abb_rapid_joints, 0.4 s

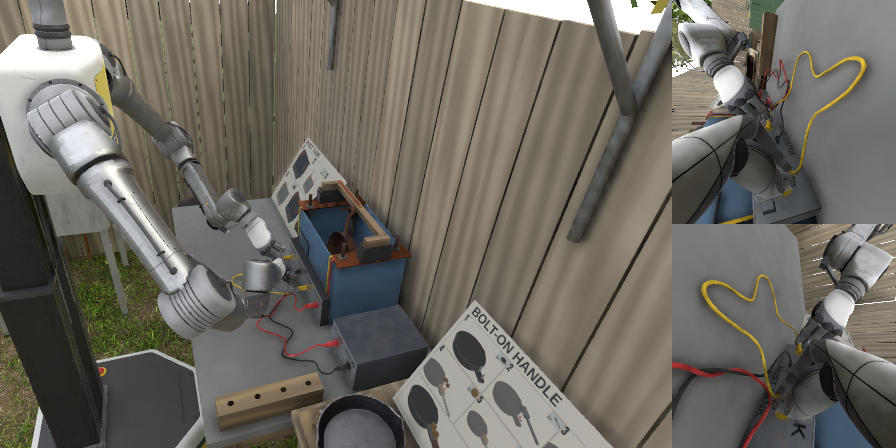R joints 29 48 -79 89 -49 -11 44, 548 -142 58, 70 -1 -71, 1 100 0, 0, tips 17 40 135, 17 59 136, 7 47 77, -11 44 68. L joints 29 33 -80 91 -21 -24 12, 549 16 57, 70 0 -71, 0 100 0, 0, tips 17 -39 134, 18 -57 136, 7 -47 76, -11 -44 68. Torso joints 860. Base. Camera 217 -1111 918, 36 77 -52, 93 -37 9
T_ROB_R: MoveAbsJ [28.8,48.1,-79.1,89.3,-49.3,-10.5,43.9], vmax, fine, tool0;
T_ROB_R: g_MoveTo 0.0;
T_ROB_R: Set_thumb [16.8,40.2,134.5];
T_ROB_R: Set_index [17.4,58.8,136.0];
T_ROB_R: Set_middle [6.7,46.9,76.8];
T_ROB_R: Set_ring [-10.8,44.3,68.5];
T_ROB_L: MoveAbsJ [29.2,33.1,-79.5,90.9,-20.9,-23.8,11.9], vmax, fine, tool0;
T_ROB_L: g_MoveTo 0.0;
T_ROB_L: Set_thumb [16.7,-39.2,134.2];
T_ROB_L: Set_index [17.9,-57.1,135.9];
T_ROB_L: Set_middle [7.2,-47.0,76.3];
T_ROB_L: Set_ring [-11.0,-44.0,67.9];
Set_torso [859.8];
Set_base [0.0,0.0,0.0];

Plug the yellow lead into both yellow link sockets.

T_ROB_R: MoveAbsJ [29.4,47.3,-78.3,87.2,-49.0,-9.2,43.9], vmax, fine, tool0;
T_ROB_R: Set_thumb [17.8,49.2,131.7];
T_ROB_R: Set_index [18.6,49.2,132.7];
T_ROB_R: Set_middle [6.7,46.8,76.6];
T_ROB_R: Set_ring [-10.8,44.4,68.2];
T_ROB_L: MoveAbsJ [30.3,32.6,-79.2,88.9,-20.0,-22.6,11.8], vmax, fine, tool0;
T_ROB_L: Set_thumb [17.7,-46.5,132.0];
T_ROB_L: Set_index [19.5,-47.7,132.9];
T_ROB_L: Set_middle [7.2,-46.9,75.4];
T_ROB_L: Set_ring [-11.0,-44.1,67.2];
